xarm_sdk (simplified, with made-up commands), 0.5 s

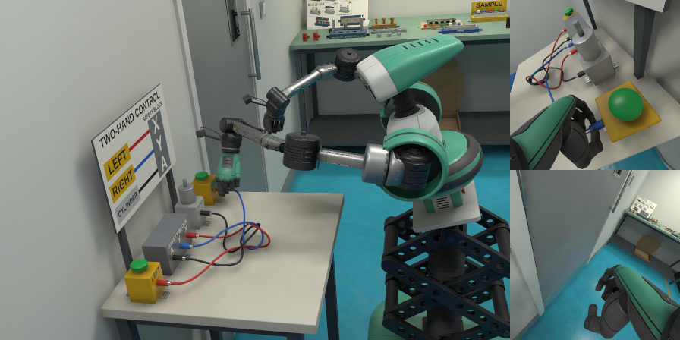R 586 -209 98, 25 5 -97, 18 -98 0, 14, tips 17 27 107, 17 68 108, 7 43 74, -10 40 66, -21 39 60. L 670 66 31, 16 -23 -96, 7 -97 24, 1, tips 17 -36 106, 18 -58 108, 6 -45 63, -10 -43 56, -22 -41 51. Base. Camera 84 1609 892, 26 -86 -43, -96 -24 -12
right.set_servo_cartesian([585.9, -209.1, 98.1, -179.8, -14.8, 10.3])
right.set_gripper_position(121)
right.move_thumb(16.7, 26.8, 106.6)
right.move_index(17.1, 67.5, 108.1)
right.move_middle(6.6, 43.4, 74.4)
right.move_ring(-10.3, 39.8, 66.0)
right.move_little(-21.3, 39.1, 59.5)
left.set_servo_cartesian([670.2, 65.8, 31.0, 165.9, -7.8, 6.0])
left.set_gripper_position(10)
left.move_thumb(16.8, -35.6, 105.8)
left.move_index(18.5, -58.2, 108.3)
left.move_middle(6.3, -45.3, 62.6)
left.move_ring(-9.7, -43.0, 56.1)
left.move_little(-21.6, -41.3, 50.7)
base.move(0.0, 0.0, 0.0)

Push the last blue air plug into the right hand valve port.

right.set_servo_cartesian([586.3, -209.4, 98.1, -179.8, -14.8, 10.3])
right.set_gripper_position(122)
right.move_thumb(16.7, 26.7, 106.6)
right.move_index(16.7, 67.4, 108.0)
right.move_middle(6.6, 43.4, 74.6)
right.move_ring(-10.4, 40.1, 65.5)
right.move_little(-21.5, 39.1, 58.8)
left.set_servo_cartesian([680.4, 65.4, 31.0, 165.9, -7.9, 6.1])
left.set_gripper_position(0)
left.move_thumb(21.7, -59.6, 89.8)
left.move_index(24.4, -32.2, 86.2)
left.move_middle(6.3, -44.4, 63.0)
left.move_ring(-10.0, -42.4, 56.0)
left.move_little(-20.9, -40.4, 51.3)
base.move(0.2, 0.0, 0.0)
